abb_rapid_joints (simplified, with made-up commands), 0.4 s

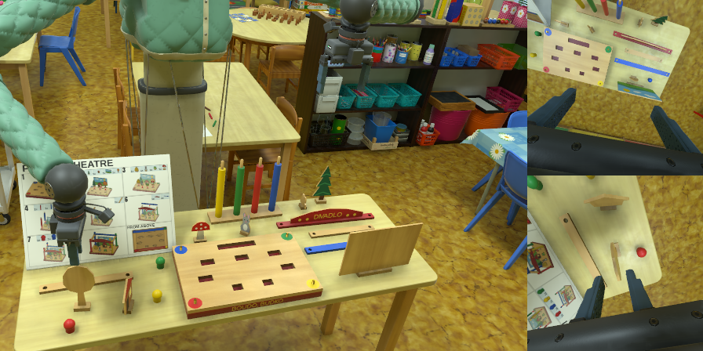R joints 62 51 -82 80 -105 73 -49, 842 -429 186, 0 0 -100, 98 -18 0, 32. L joints 88 50 -80 104 90 -98 54, 780 253 570, 0 0 -100, 0 100 0, 110. Torso joints 911. Camera 1790 -391 1006, -77 35 -53, 35 93 11
T_ROB_R: MoveAbsJ [62.2,50.6,-81.7,79.9,-105.4,73.5,-49.1], v10, fine, tool0;
T_ROB_R: g_MoveTo 32.5;
T_ROB_L: MoveAbsJ [88.2,49.9,-80.5,104.2,90.4,-98.0,54.2], v10, fine, tool0;
T_ROB_L: g_MoveTo 110.0;
Set_torso [910.6];

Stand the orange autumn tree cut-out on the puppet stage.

T_ROB_R: MoveAbsJ [60.5,49.0,-82.1,77.1,-106.1,71.3,-50.1], v100, fine, tool0;
